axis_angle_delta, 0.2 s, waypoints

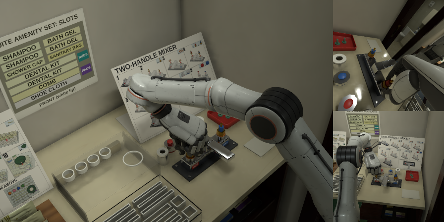R 614 26 81, 0 0 -100, -80 -60 0, 17, tips 21 39 176, 22 92 178, 10 63 91, -15 60 81, -31 59 73. Base. Camera -11 595 964, 61 -47 -64, -64 -76 -6

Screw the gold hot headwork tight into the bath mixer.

position: 0.0 0.0 0.1; rotation: 0.01 -0.01 1.00 49.8; gripper: 2.1; thumb: 0.0 -0.3 0.0; index: -0.1 0.5 -0.1; middle: -0.1 0.0 1.1; ring: 0.0 -0.1 1.0; little: 0.1 -0.3 0.8
base: 0.0 0.0 0.0
